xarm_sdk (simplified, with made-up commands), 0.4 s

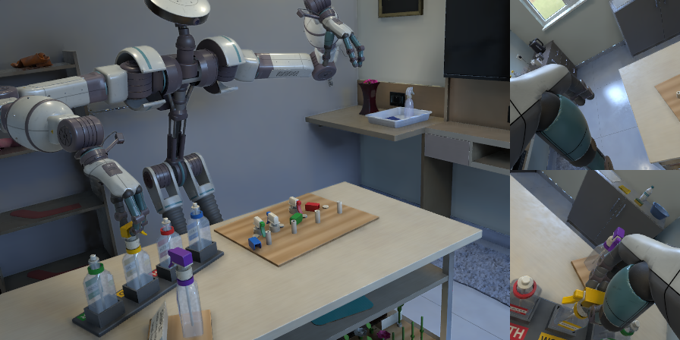R 639 -604 206, -1 2 -100, 100 5 -1, 23, tips 15 36 152, 34 76 154, 11 83 154. L 544 365 468, 0 0 -100, -100 0 0, 119, tips 21 14 152, 30 -130 154, 6 -130 154. Base. Camera 1637 -1059 656, -72 63 -31, 68 73 -9
right.set_servo_cartesian([639.1, -603.6, 206.2, -179.4, -1.0, 93.1])
right.set_gripper_position(164)
right.move_thumb(14.8, 36.4, 152.3)
right.move_index(33.8, 76.2, 153.6)
right.move_middle(10.5, 83.3, 153.9)
left.set_servo_cartesian([544.2, 365.0, 468.0, 179.9, -0.1, -90.0])
left.set_gripper_position(850)
left.move_thumb(21.5, 13.7, 151.9)
left.move_index(29.9, -129.7, 153.6)
left.move_middle(5.8, -130.2, 154.5)
base.move(0.0, 0.0, 0.0)

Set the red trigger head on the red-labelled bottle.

right.set_servo_cartesian([639.1, -602.2, 238.6, -179.3, -1.0, 93.3])
right.set_gripper_position(262)
right.move_thumb(20.2, 29.1, 153.3)
right.move_index(33.9, 85.6, 154.6)
right.move_middle(9.3, 86.9, 154.9)
left.set_servo_cartesian([544.2, 364.9, 467.8, 179.9, -0.1, -90.0])
